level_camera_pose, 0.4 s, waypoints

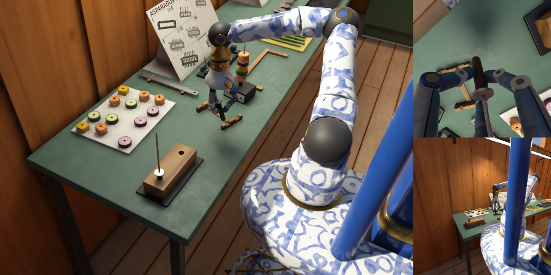R 64 757 965, 2 100 -8, -100 3 7, 10, tips 0 -21 145, 9 6 145, -7 4 144. Base. Camera 1676, 2 68 74, 100 -3 0
R516689491502600492400503507010t500500500i500500500m500500500 B500500500

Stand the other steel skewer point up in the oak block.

R507688480492599490403490478000t500509496i494490495m504497498
